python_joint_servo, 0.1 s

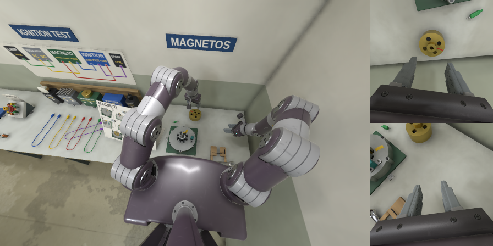R joints 30 28 58 83 85 38 19, 429 -244 934, 39 48 -79, 77 -64 -1, 40. L joints -19 44 21 74 5 29 -5, 554 5 1005, 19 -11 -97, 35 94 -4, 60. Torso joints 829. Base. Camera 10 6 1688, 49 6 -87, 11 -99 0
right.servo_j([0.522, 0.491, 1.008, 1.444, 1.476, 0.659, 0.340])
right.gripper.move(0.040)
left.servo_j([-0.338, 0.770, 0.358, 1.285, 0.087, 0.505, -0.088])
left.gripper.move(0.060)
torso.move(0.829)
base.move(0.000, 0.000, 0.000)

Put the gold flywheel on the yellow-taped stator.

right.servo_j([0.523, 0.491, 1.008, 1.445, 1.475, 0.660, 0.340])
left.servo_j([-0.392, 0.933, 0.339, 1.162, -0.122, 0.493, 0.434])
